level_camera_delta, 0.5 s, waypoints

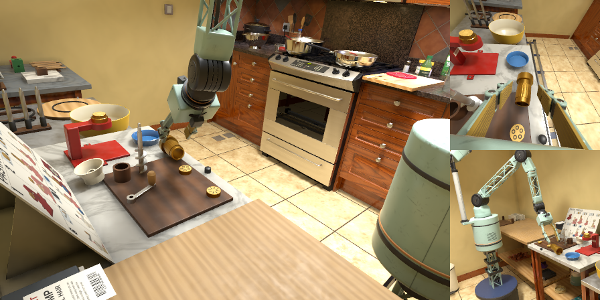R -134 410 931, -32 74 59, 88 0 48, 74. Base. Camera 1299, 3 44 90, 100 -7 0

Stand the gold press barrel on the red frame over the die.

R491547516500500500500 B500500500
